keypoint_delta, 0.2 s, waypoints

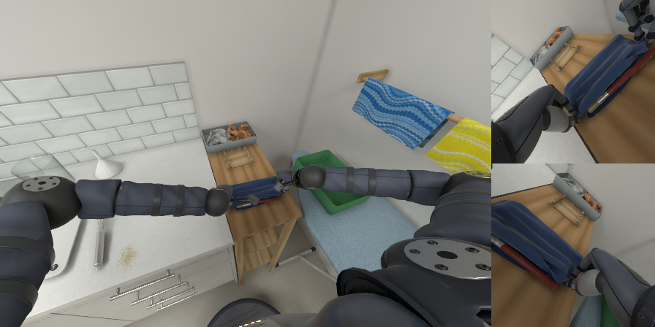R 149 586 419, 0 100 0, -34 0 94, 0, tips 15 41 125, 16 53 126, 7 45 63, -10 43 56, -22 42 51. L -66 586 348, 0 100 0, 5 0 -100, 0, tips 15 -41 125, 16 -54 125, 7 -45 63, -10 -43 56, -22 -42 51. Base. Head -20 46. Camera 1512, 0 72 70, 100 0 0

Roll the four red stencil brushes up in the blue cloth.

R500496501502500496499500505t505537480i508463478m500500500r499500500l500500500 L500497501500500494500500503t505463480i507533480m500500500r500500500l501501501 B500500500
